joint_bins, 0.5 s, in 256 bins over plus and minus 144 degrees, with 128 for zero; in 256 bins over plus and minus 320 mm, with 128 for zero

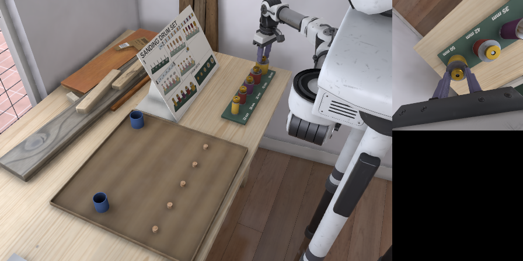R joints 90 92 -101 54 -82 82 165, 548 -598 93, 0 0 -100, 35 94 0, 35. Torso joints 619. Base. Camera 195 713 952, 32 -63 -70, -89 -46 1

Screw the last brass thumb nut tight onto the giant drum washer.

128 127 129 128 127 129 89 82 128 128 128 128
